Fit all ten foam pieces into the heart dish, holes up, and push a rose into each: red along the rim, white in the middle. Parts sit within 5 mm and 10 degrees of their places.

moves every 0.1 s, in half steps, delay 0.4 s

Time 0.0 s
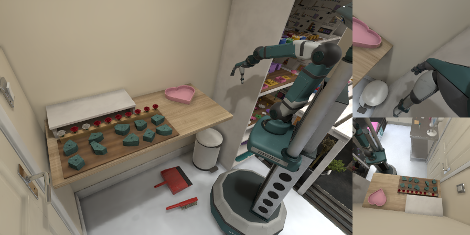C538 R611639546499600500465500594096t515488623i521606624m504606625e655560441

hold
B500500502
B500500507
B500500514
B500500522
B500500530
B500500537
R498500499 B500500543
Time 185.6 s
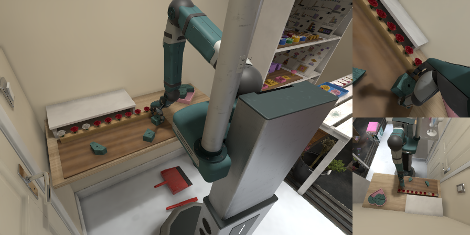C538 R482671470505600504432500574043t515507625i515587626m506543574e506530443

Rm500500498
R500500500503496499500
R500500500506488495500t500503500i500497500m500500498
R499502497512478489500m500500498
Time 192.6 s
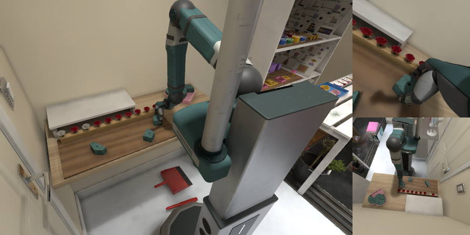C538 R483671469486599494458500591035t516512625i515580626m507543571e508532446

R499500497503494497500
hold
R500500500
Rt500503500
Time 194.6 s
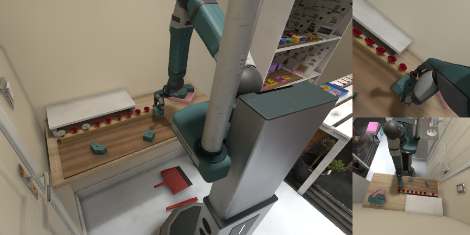C538 R485653472492600496453500588033t515513625i515579626m507543570e514515438

R578500617500526500500
R578500617501524498500t501503500
R579500620503522499500
R581502616503520499500
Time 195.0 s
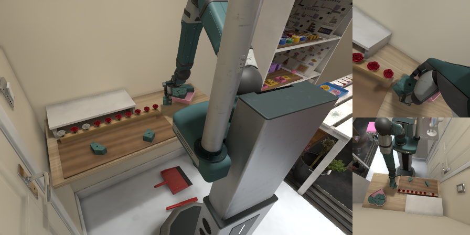C538 R498650493492600497470501595033t515513625i515579626m507543570e524513443

R579500615503520499500
R578500617500518500500
R575506612500516500500
R572514605502514501500
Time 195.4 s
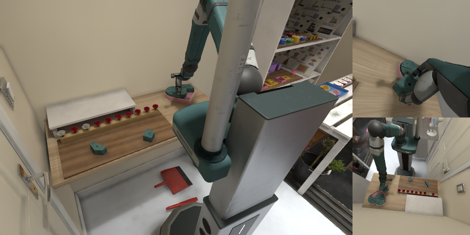C538 R513650516491600498486500599033t515514625i515579626m507543570e534518450

R560530588502512501500i500496499
R547542570502510501500
R533546546
R521538528503502499500
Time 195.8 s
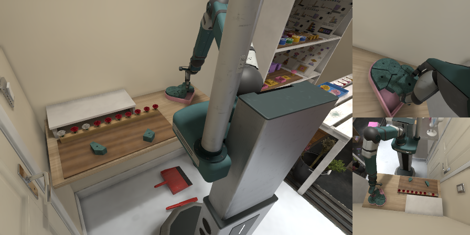C538 R528651539491600499498501600032t515514625i515579626m507543570e543527457

R509522511
R503508503
hold
hold
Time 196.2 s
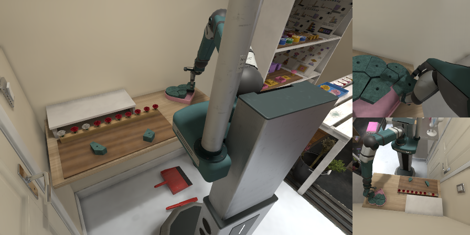C538 R537658552491600499504501600032t515514625i515578625m507543570e548540463

hold
R497504501499502502500
R497510503499504504500
R497518503
R499522502
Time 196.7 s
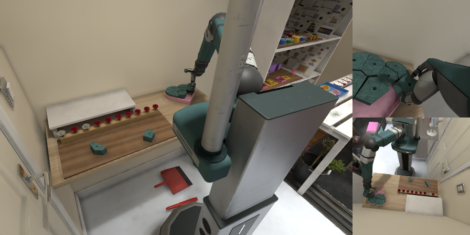C538 R537660553492600500504500600032t515514625i515578625m507543570e548543464

R498518499
R496510499
R497508497
R499512497
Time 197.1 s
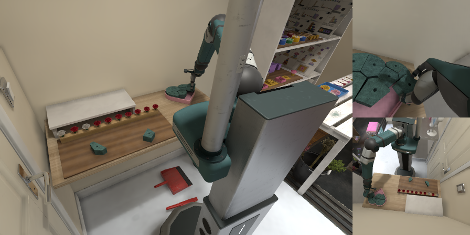C538 R537662554490600500506501600032t515514625i515578625m507543570e548545465

R500512500
R500512500
hold
R500502500
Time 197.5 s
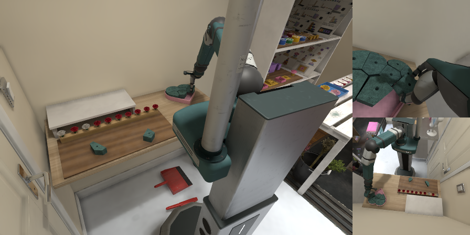C538 R536665553490600500506501600032t515514625i515578625m507543570e548547465

hold
hold
R500500500498500499500i500499500
Rt500501500
